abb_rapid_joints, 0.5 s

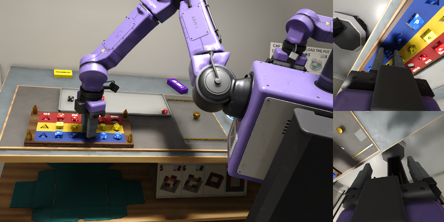R joints 120 19 86 108 86 105 -126, 357 19 1114, 0 0 -100, 0 -100 0, 94. L joints 135 21 -68 123 74 -45 27, 166 578 903, 0 0 -100, 68 73 0, 26. Torso joints 770. Base. Camera -661 319 1519, 86 3 -50, 15 -97 19
T_ROB_R: MoveAbsJ [120.3,19.3,85.6,108.5,86.0,104.9,-125.8], vmax, fine, tool0;
T_ROB_R: g_MoveTo 94.0;
T_ROB_L: MoveAbsJ [135.2,21.0,-68.4,122.7,74.4,-45.4,27.2], vmax, fine, tool0;
T_ROB_L: g_MoveTo 26.2;
Set_torso [770.2];
Set_base [0.0,0.0,0.0];

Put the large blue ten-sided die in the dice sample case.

T_ROB_L: MoveAbsJ [134.6,23.0,-67.0,122.1,75.2,-43.4,25.5], vmax, fine, tool0;
T_ROB_L: g_MoveTo 21.4;
